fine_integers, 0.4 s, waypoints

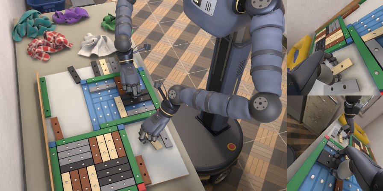R 400 -58 781, 2 6 -100, 30 95 6, 23, tips 15 26 124, 24 64 125, 7 65 125, -10 43 56, -22 42 51. L 469 163 767, -2 0 -100, -100 3 2, 35, tips 15 -22 125, 24 -72 126, 7 -72 125, -10 -40 66, -21 -39 60. Base. Camera 909 758 1810, -38 -56 -74, -83 56 0
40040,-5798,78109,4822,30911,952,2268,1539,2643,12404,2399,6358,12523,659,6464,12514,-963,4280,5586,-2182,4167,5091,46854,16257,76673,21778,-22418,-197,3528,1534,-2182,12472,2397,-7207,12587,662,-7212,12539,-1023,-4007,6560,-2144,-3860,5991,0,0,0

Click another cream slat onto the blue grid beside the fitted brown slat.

39943,-5824,77783,4818,30909,954,2914,1504,2251,12331,2395,6640,12489,660,6847,12481,-1016,4238,5603,-2150,4168,5089,46798,16220,76191,21784,-22421,-182,2299,1534,-2782,12472,2387,-6475,12579,662,-6712,12539,-1031,-4009,6522,-2117,-3859,6003,1,0,1
